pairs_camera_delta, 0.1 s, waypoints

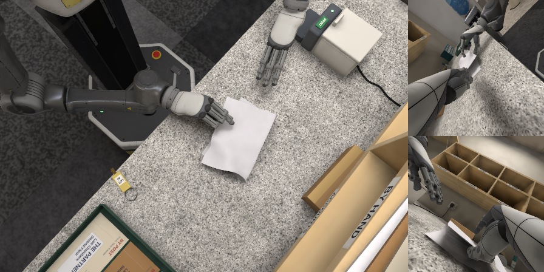R 57 -42 933, 73 49 47, 50 7 -86, 20, tips 14 25 134, 16 76 135, 7 47 80, -11 44 71. L 221 -238 979, 22 38 90, 49 -84 23, 39, tips 31 -105 101, 29 -155 105, 5 -166 110, -19 -156 105. Camera 953, -1 -23 -97

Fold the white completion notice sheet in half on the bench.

R: position x=+0 y=+0 z=+0 grip=+1 thumb thumb_x=+0 thumb_y=+0 thumb_z=+0 index index_x=-1 index_y=+1 index_z=+1 middle middle_x=+0 middle_y=+0 middle_z=+0 ring ring_x=+0 ring_y=+0 ring_z=+0 | L: position x=-1 y=+0 z=+0 rotation rx=-0.1 ry=+0.1 rz=-0.2 grip=-1 thumb thumb_x=+0 thumb_y=+1 thumb_z=+1 index index_x=+1 index_y=+1 index_z=+1 ring ring_x=+0 ring_y=+0 ring_z=+0
